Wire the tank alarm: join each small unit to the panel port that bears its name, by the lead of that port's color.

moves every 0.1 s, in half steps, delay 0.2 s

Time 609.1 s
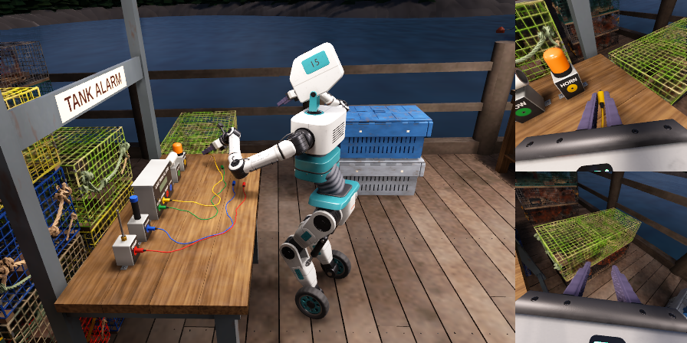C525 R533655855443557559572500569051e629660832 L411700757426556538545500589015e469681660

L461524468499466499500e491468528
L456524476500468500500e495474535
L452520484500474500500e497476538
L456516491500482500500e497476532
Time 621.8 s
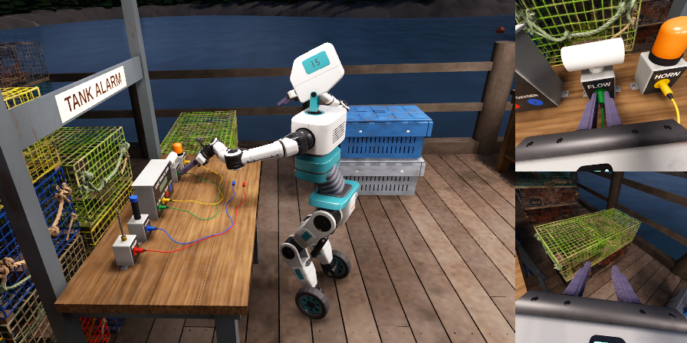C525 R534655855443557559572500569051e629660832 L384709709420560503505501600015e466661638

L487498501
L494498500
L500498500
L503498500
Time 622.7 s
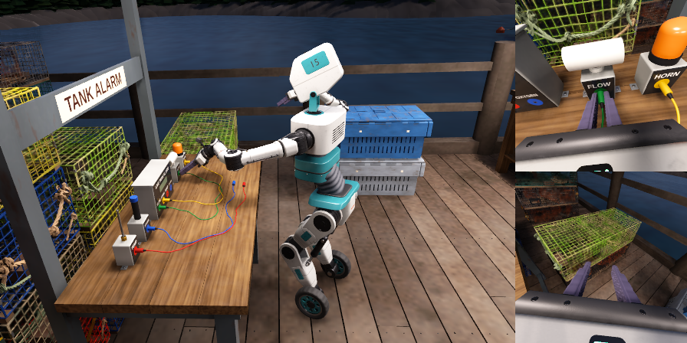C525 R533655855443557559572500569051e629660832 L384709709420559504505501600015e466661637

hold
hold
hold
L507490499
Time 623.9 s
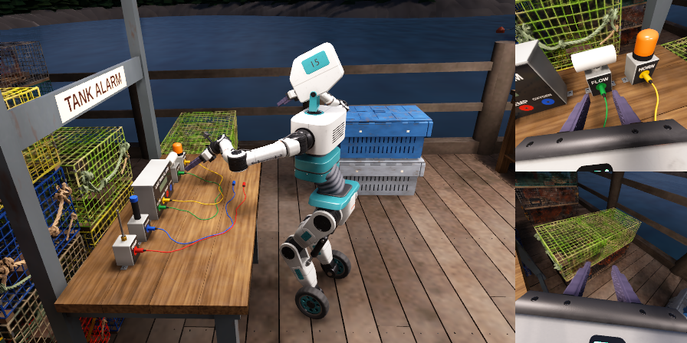C525 R533655855443557559572500569051e629660832 L398698705422559519525501597054e472655620

L547492483500536500500
L547496483500536500500
L547498483499536499500
L546498482499536499500
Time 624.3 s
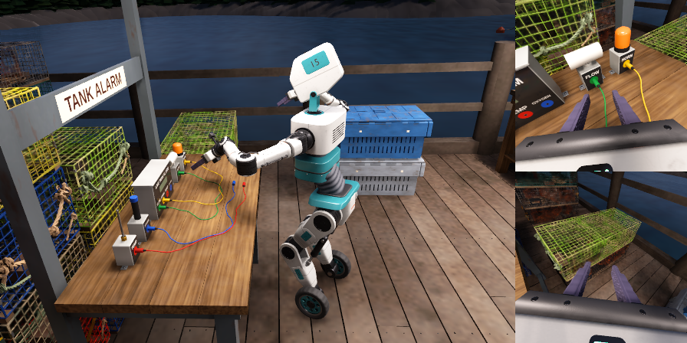C525 R533655855443557559572500569051e629660832 L409696702430560539550501587054e483653605

L546500482500536497500
L547502483500536497500
L546504482499536499500
L547504480500536500500
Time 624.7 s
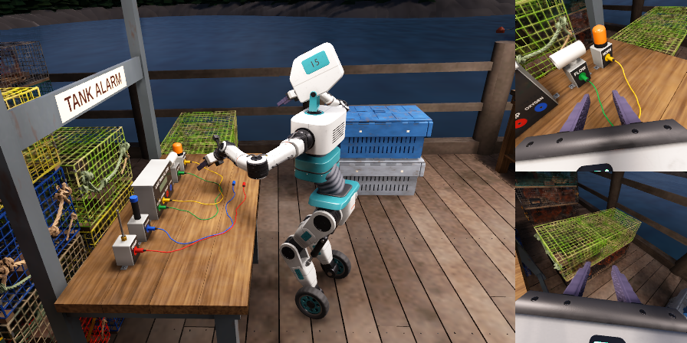C525 R533655855443557559572500569051e629660832 L419695698444560557571501570054e494651594

L549504482500536500500
L550506480499536499500
L552508482499536499500
L554510482500538500500
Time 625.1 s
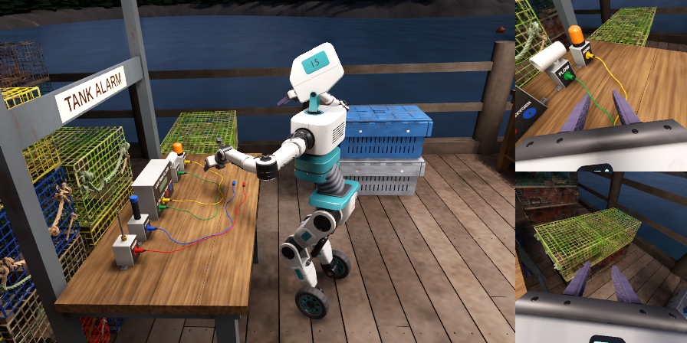C525 R533655855443557559572500569051e629660832 L428696694459561568586500552054e503650589

L554512479500538500500
L557512479500536500500e514506492
L562518478499536499500e512508492
L561526481499534499500e509504495
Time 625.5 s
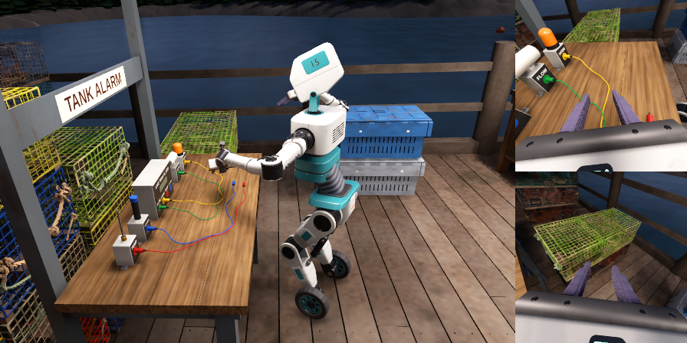C525 R533655855443557559572500569051e629660832 L441698689482561577597500523054e509649586

L556534486500528500500e506500495
L544538497500518500500e501500499
L525534507e496502501
L511524509e493502501
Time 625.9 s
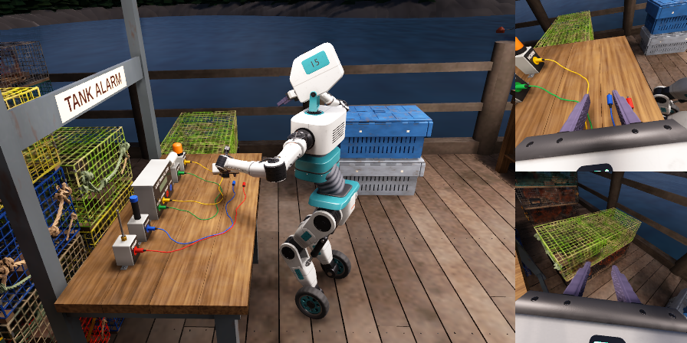C525 R533655855443558559572500569051e629660832 L455704685501561579600500499054e511650585

Le496502501
hold
hold
hold
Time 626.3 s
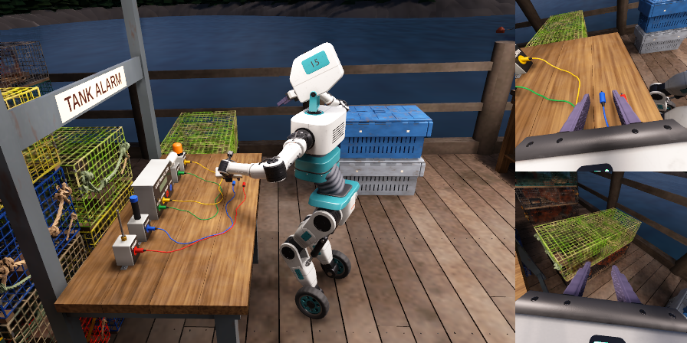C525 R533655855443557559572500569051e629660832 L458709686504561579600500495054e511651585

hold
L501512507500502500476
L502522514
L502526517
L502528514
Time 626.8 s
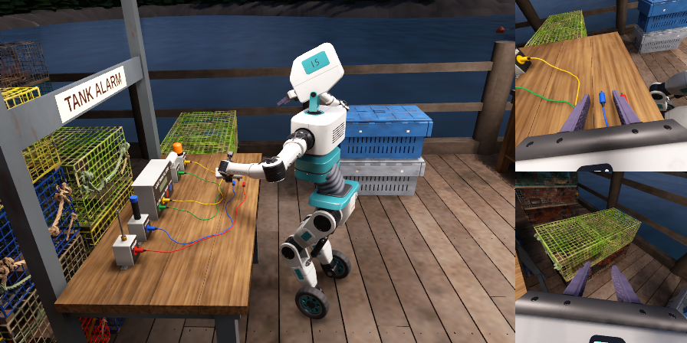C525 R533655855443557559572500569051e629660832 L458711687504561579600500495054e510651585

L502526511
L500520508
L500514506
L501510504
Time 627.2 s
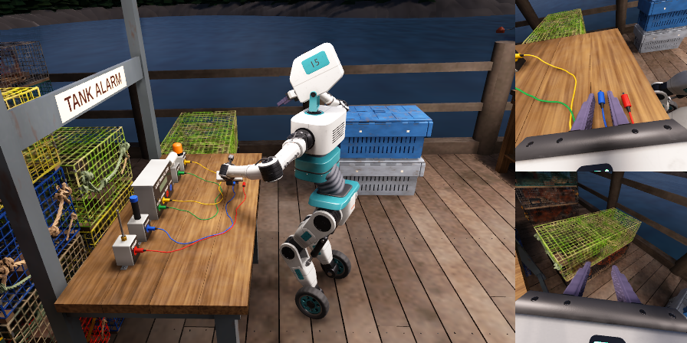C525 R533655855443557559572500569051e629660832 L459716690504561579600500495030e507651587

L500506503
hold
hold
L500502500500500500470
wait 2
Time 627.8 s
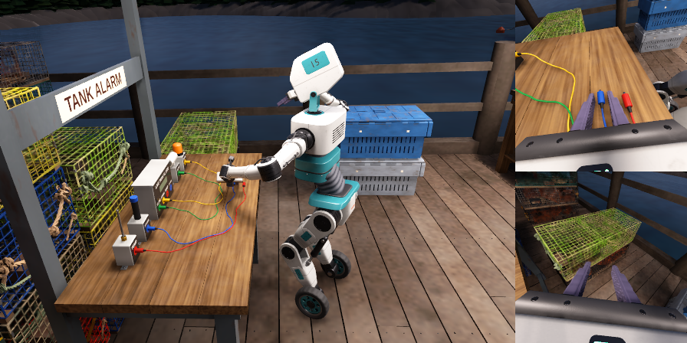C525 R533655855443557559572500569051e629660832 L459718691504561579600500495030e505651588

hold
hold
hold
L497490500
L494468497
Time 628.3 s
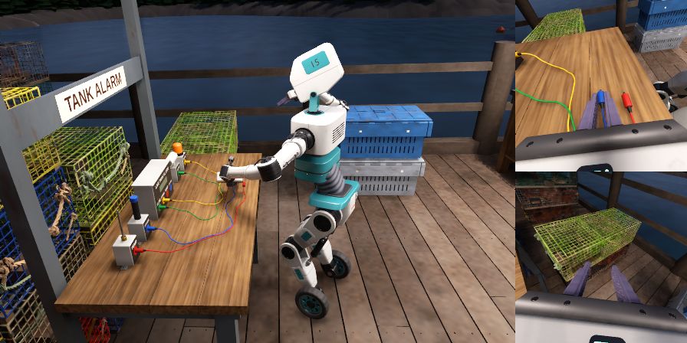C525 R533655855443557559572500569051e629660832 L459718691504561579600500495015e506651588

L487450495500492500500
L476446492500478500500
L466450488500470500500
L457456483500466500500
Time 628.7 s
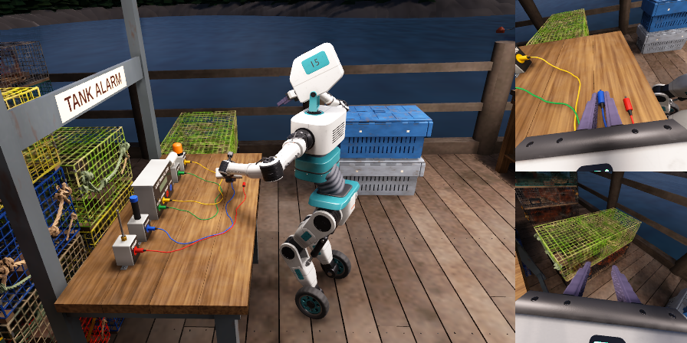C525 R533655855443557559572500569051e629660832 L457710690500562579600500500015e508651587

L451466480500464500500
L448474480500464500500e517498492
L448480480500464500500
L447486478500464500500
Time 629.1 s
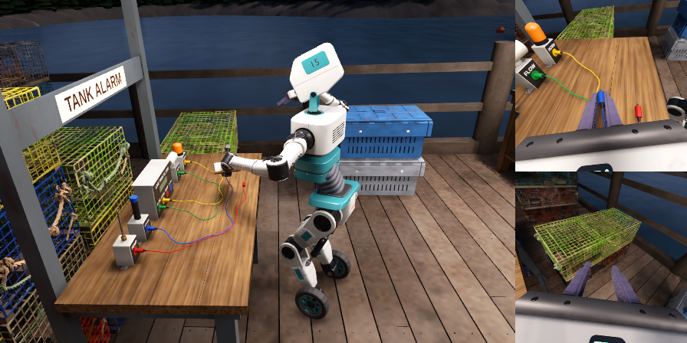C525 R533655855443557559572500569051e629660832 L448702687482562577597500522015e514649584

L448492477500464500500
L450494478500464500500
L453496479500464500500
L453500479500464500500
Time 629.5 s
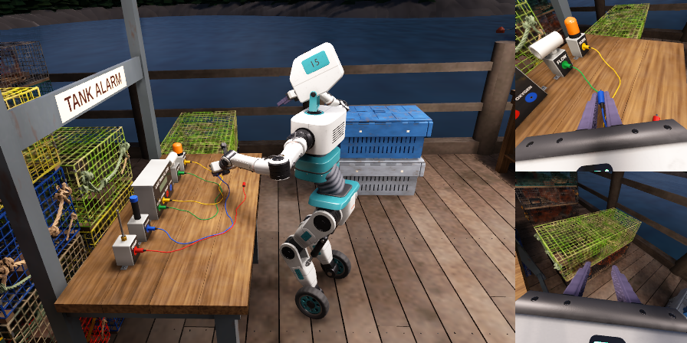C525 R533655855443557559572500569051e630660832 L435699681460562567586500551015e515648584

L450502478500462500500
L450504478500462500500
L451506477501462501500
L451508477501462501500
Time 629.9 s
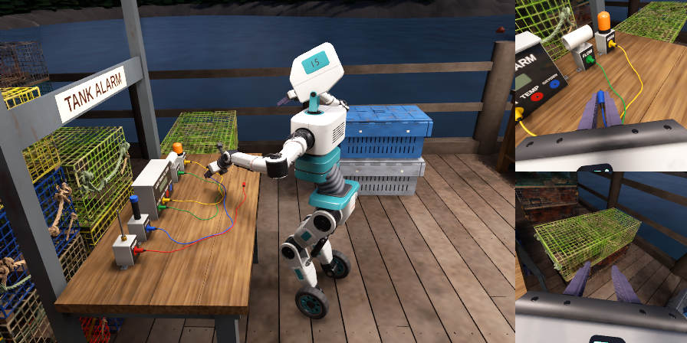C525 R533655855443557559572500569051e630660832 L424699677443562554569500573015e513646584

L450510478500464500500
L447512478500464500500
L448514480500462500500
L447516481499462501500
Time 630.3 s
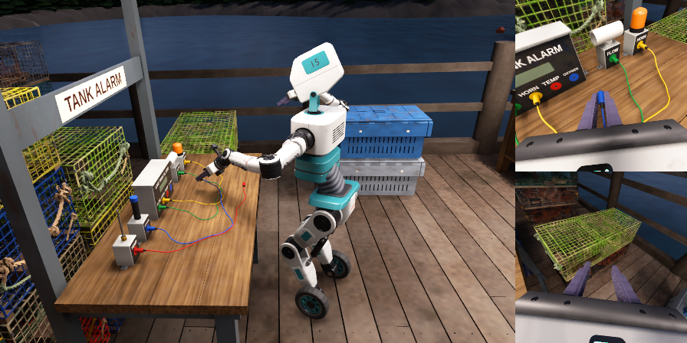C525 R533655855443557559572500569051e630660832 L414701672430562537546500589015e506648587

L445518483499464501500
L444522484500464500500
L442520488500468500500
L442518494500478500500
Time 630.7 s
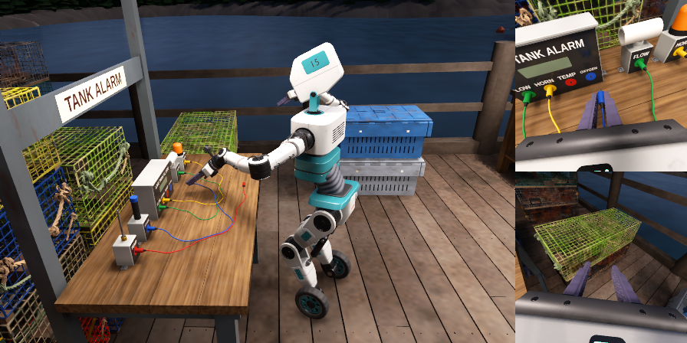C525 R533655855443557559572500569051e630660832 L401705668423562516520500598015e495652594

L451514497501488501500
L462508500
L477504502500498500500
hold
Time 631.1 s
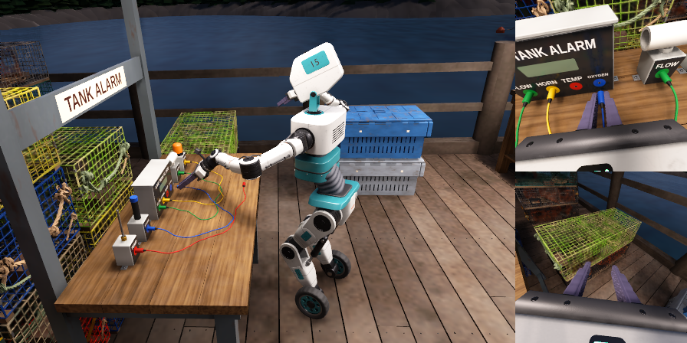C525 R533655855443557559572500569051e630660832 L390708666421561504505500600015e486655602

hold
hold
L500500500
hold
hold
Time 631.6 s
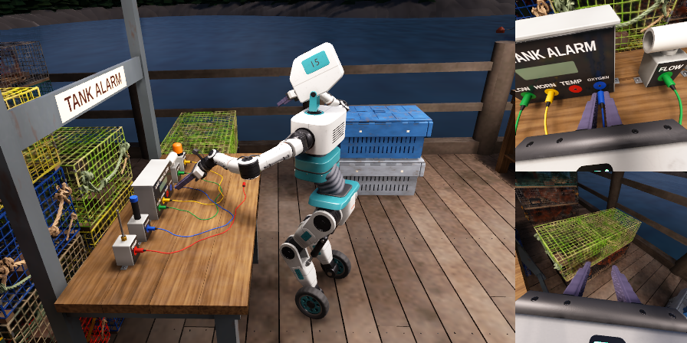C525 R533655855443557559572500569051e630660832 L388709667421562504505500600015e484656604

L493500498
L486502500e494496505
L484500501e493494507
L486498502
L486500500
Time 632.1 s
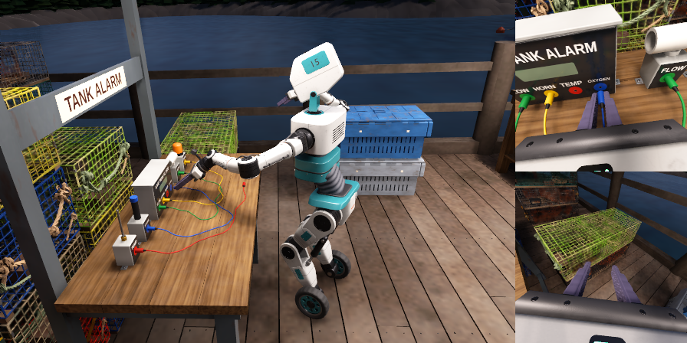C525 R533655855443557559572500569051e630660832 L386709666421562504505500600015e484655604

L484500501
L482500501
L479500501
L476500501
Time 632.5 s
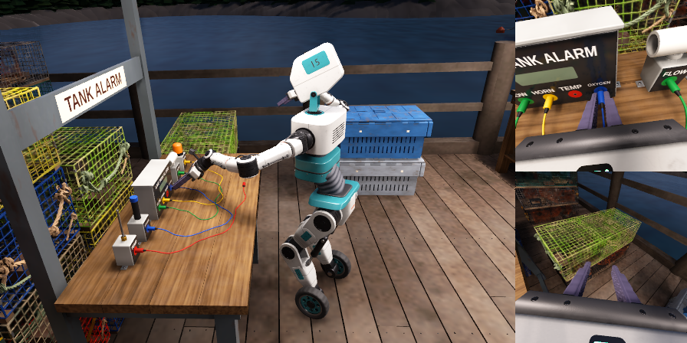C525 R533655855443557559572500569051e629660832 L383709667422562504505500600015e482655606

L473500500
L479500501
hold
hold
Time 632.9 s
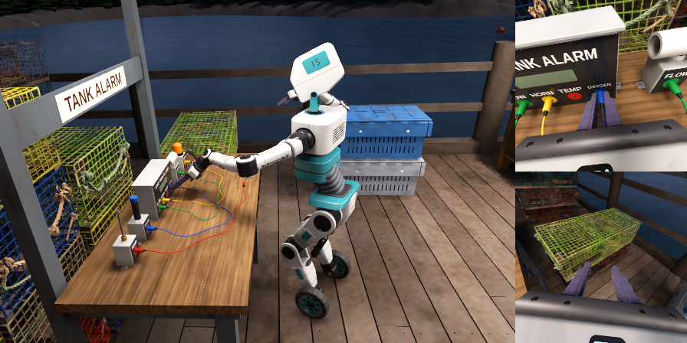C525 R534655855443557559572500569051e629660832 L382709667422563504505500600015e481655607

L486498500
L494498500
L499498499
L501498499
hold
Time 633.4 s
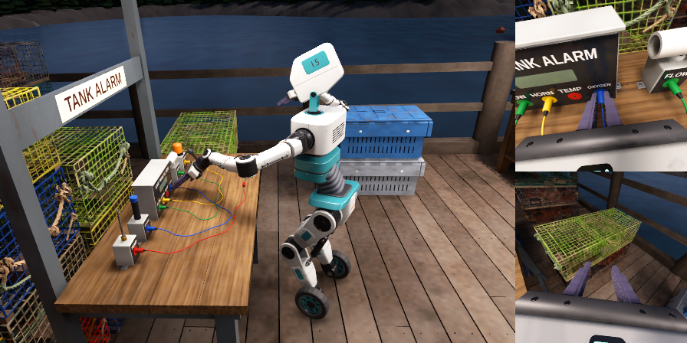C525 R533655855443557559572500569051e629660832 L382709667422562504505500600015e482655607

L501498501
hold
hold
L503498500500500500539
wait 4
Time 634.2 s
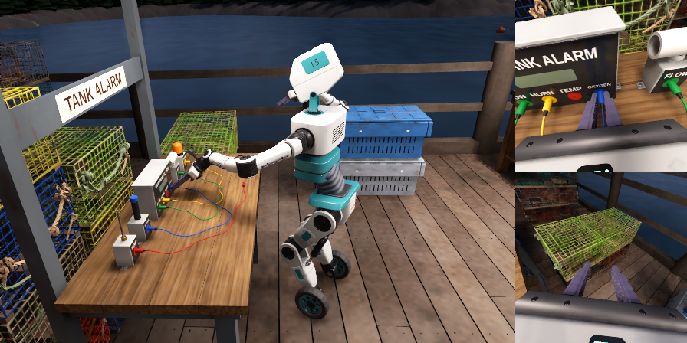C525 R533655855443557559572500569051e629660832 L382709667422562504505500600015e482655606

hold
hold
hold
L507492499
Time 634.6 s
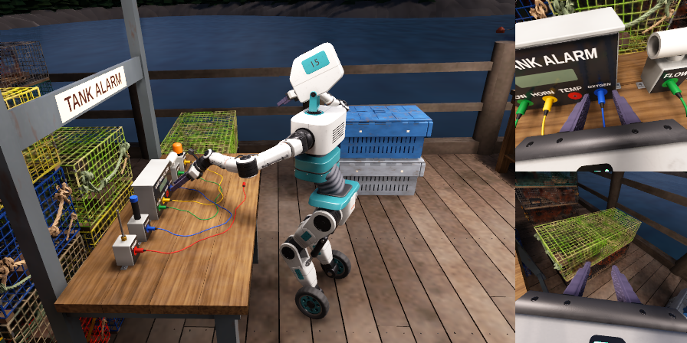C525 R533655855443557559572500569051e629660832 L382708667421562504505500600054e482655606

L521476499
L538462500500508500500
L557458502500518500500
L566466504500526500500
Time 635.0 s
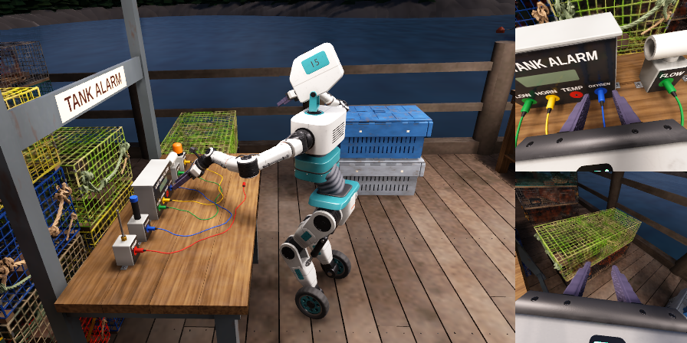C525 R533655855443557559572500569051e629660832 L386705667421562505506500600054e483655605

L566474507500532500500
L565480508500536500500
L565486508500536500500
L563492506500536500500
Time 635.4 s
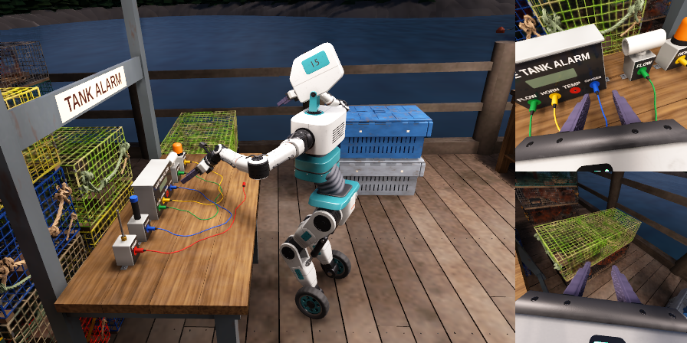C525 R533655855443557559572500569051e629660832 L398698667423561518523500597054e494652595

L562494508501538499500
L559496508501536499500
L558498509500536500500
L558500509499536499500e542498483
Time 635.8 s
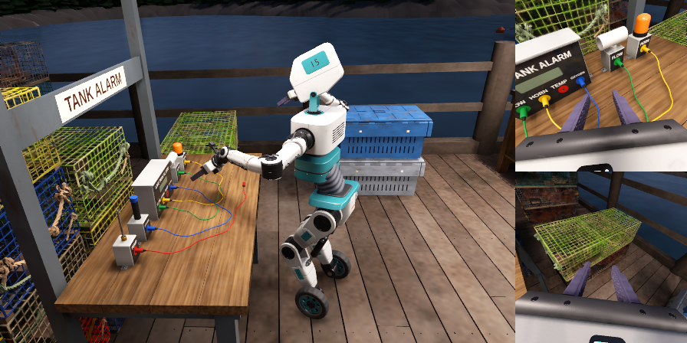C525 R533655855443557559572500569051e629660832 L413696669431561539549500587054e508649586

L559500508499536499500e542498486
L559500508500536500500e534498490
L559504508500536500500
L559504508500538500500
